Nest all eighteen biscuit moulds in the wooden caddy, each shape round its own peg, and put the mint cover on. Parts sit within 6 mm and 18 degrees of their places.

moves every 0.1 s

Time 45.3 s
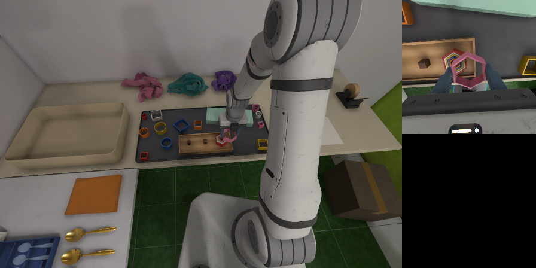C555 R531670364500600500599500510060e538529319

R472505499
R485506500
R494504500
hold
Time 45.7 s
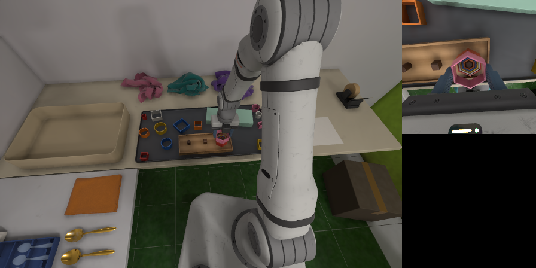C555 R525672364500600500600500509060e533530320

hold
hold
R501501500
R500503500
R500504500
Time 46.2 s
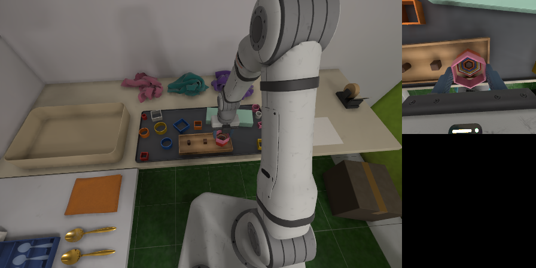C555 R525673364500600500600500509060e533531320

R500505501
R500505500
R500505500
R500506500
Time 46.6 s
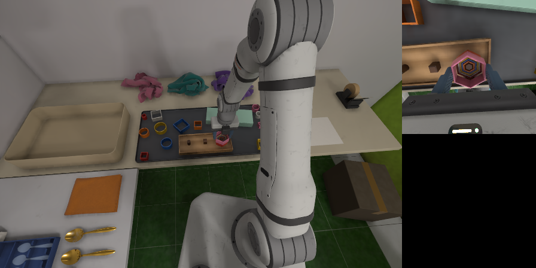C555 R525675364500600500600500509060e533532322

R500506500
R500506500
R500505500
R500505500
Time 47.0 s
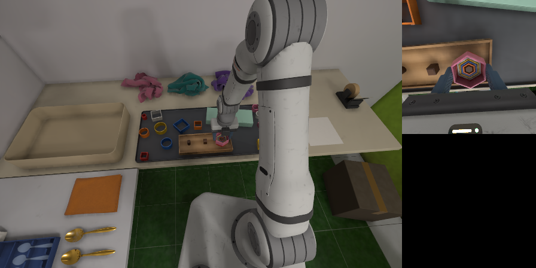C555 R525677364500600500600500509060e533534324

R500505500
R500506500
R500506500
R500506500
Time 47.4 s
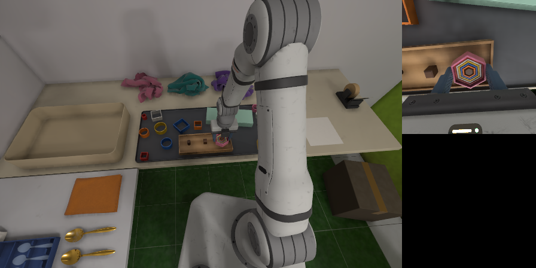C555 R525680364500600500600500509060e532535326

R500505500
R500504500
hold
hold
R500500500500500500510
